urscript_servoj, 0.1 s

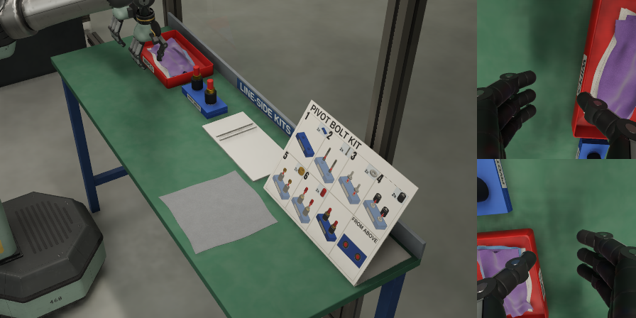R joints 110 33 -114 103 -73 13 -20, 531 -173 146, 0 1 -100, -100 2 0, 48, tips 0 -33 145, 23 32 147, 0 32 147, -23 32 146. L joints 108 8 -112 90 -71 18 -9, 533 10 144, 0 1 -100, 100 -1 0, 48, tips 0 34 145, 23 -32 147, 0 -32 146, -23 -32 147. Torso joints 742. Base. Camera -161 -1881 1224, 40 65 -64, 85 -52 0
servoj([1.9145, 0.5755, -1.9957, 1.7937, -1.2694, 0.2243, -0.3533]) # right
rq_move(159) # right
set_thumb([0.000, -0.033, 0.145]) # right
set_index([0.023, 0.032, 0.147]) # right
set_middle([0.000, 0.032, 0.147]) # right
set_ring([-0.023, 0.032, 0.146]) # right
servoj([1.8878, 0.1429, -1.9632, 1.5655, -1.2319, 0.3096, -0.1657]) # left
rq_move(158) # left
set_thumb([0.000, 0.034, 0.145]) # left
set_index([0.023, -0.032, 0.147]) # left
set_middle([0.000, -0.032, 0.146]) # left
set_ring([-0.023, -0.032, 0.147]) # left
set_torso([0.742])
set_base([0.000, 0.000, 0.0000])

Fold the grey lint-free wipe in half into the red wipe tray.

servoj([1.9605, 0.6753, -2.0407, 1.9311, -1.2521, 0.2062, -0.3273]) # right
set_index([0.023, 0.032, 0.146]) # right
servoj([1.8778, 0.1028, -1.9239, 1.6190, -1.2405, 0.2894, -0.0705]) # left
rq_move(157) # left
set_thumb([0.000, 0.033, 0.145]) # left
set_middle([0.000, -0.033, 0.147]) # left
set_base([0.000, 0.000, 0.0002])
